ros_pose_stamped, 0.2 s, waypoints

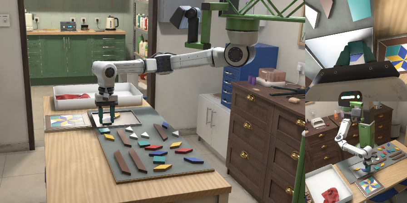R 716 435 35, 0 0 -100, 50 87 0, 40. Base. Camera -450 1380 565, 66 -70 -28, -72 -69 2
pose: {position: {x: 0.7156, y: 0.4349, z: 0.0352}, orientation: {x: 0.256, y: 0.967, z: 0.002, w: 0.000}}
gripper: {position: 0.0397}
base: {forward: 0.0000, left: 0.0000, turn_left: 0.000}

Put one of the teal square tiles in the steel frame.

pose: {position: {x: 0.7154, y: 0.4349, z: 0.0352}, orientation: {x: 0.256, y: 0.967, z: 0.002, w: 0.000}}
gripper: {position: 0.0547}
